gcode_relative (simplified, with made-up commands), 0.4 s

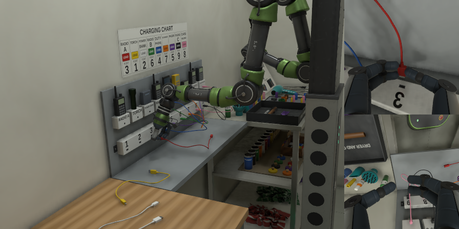R 337 -358 220, 23 0 -97, 1 100 0, 21, tips 0 -19 130, 12 19 130, -12 18 130. L 553 232 89, 27 -28 -92, 12 96 -25, 10, tips 0 14 129, 12 -14 130, -12 -12 131. Base. Camera -281 1555 646, 48 -83 -27, -87 -49 -6

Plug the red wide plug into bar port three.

T1 G91 G1 X0.0 Y0.0 Z0.0 A0.0 B0.0 C0.0 S21.1
T2 G91 G1 X15.4 Y1.3 Z7.2 A-0.2 B-1.1 C0.4 S0.0
